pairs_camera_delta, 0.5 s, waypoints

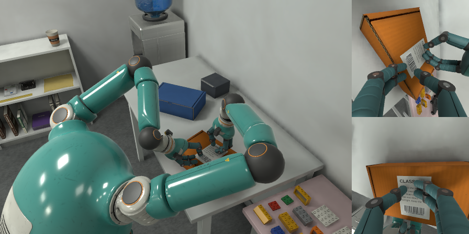R 158 112 1075, -12 66 74, 66 61 -44, 13, tips 0 -15 145, 12 15 147, -12 14 147. L 75 144 1016, 67 33 67, 69 -62 -37, 14, tips 0 16 145, 12 -15 147, -12 -15 146. Base. Camera 855, -4 -79 -62

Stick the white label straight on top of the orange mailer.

R: position x=+3 y=+6 z=+4 grip=+9 thumb thumb_x=+0 thumb_y=+0 thumb_z=+0 index index_x=+0 index_y=+3 index_z=+2 middle middle_x=+0 middle_y=+15 middle_z=+4 | L: position x=+22 y=-7 z=+9 rotation rx=-8.2 ry=-9.2 rz=-1.2 grip=+1 thumb thumb_x=+0 thumb_y=-1 thumb_z=+0 index index_x=+0 index_y=+0 index_z=+0 middle middle_x=+0 middle_y=-1 middle_z=+0 | base forward=+0 left=+0 turn_left=+0.0
